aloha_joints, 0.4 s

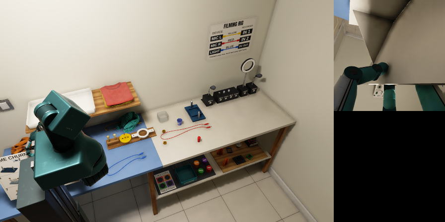R joints -114 39 104 15 -102 -127, -247 412 1180, -64 -20 -74, 0 -97 26, 0, tips 0 -11 152, 6 4 152, -4 2 151. Torso joints 788. Base. Camera 181 -591 2196, 26 69 -68, 93 -37 -2
[-1.998, 0.685, 1.818, 0.264, -1.782, -2.222, 0.00, 0.000, -0.011, 0.152, 0.006, 0.004, 0.152, -0.004, 0.002, 0.151, 0.788, 0.000, 0.000, 0.000]

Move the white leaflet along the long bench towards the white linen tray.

[-1.974, 0.655, 1.793, 0.277, -1.734, -2.250, 0.19, 0.000, 0.013, 0.136, -0.023, -0.013, 0.126, 0.024, -0.014, 0.126, 0.788, 0.000, 0.000, 0.000]
